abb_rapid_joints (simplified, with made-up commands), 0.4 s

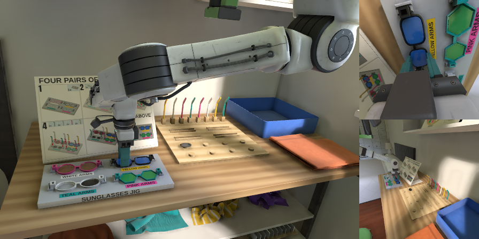R joints -99 80 114 83 -83 -65 95, 606 400 39, 0 0 -100, -99 -14 0, 39. Torso joints 461. Base. Camera -172 419 508, 90 -23 -37, -21 -97 9
MoveAbsJ [-98.6,80.2,113.9,82.6,-82.7,-65.4,94.6], v10, fine, tool0;
g_MoveTo 38.9;
Set_torso [461.1];
Set_base [0.0,0.0,0.0];

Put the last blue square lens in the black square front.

g_MoveTo 48.9;
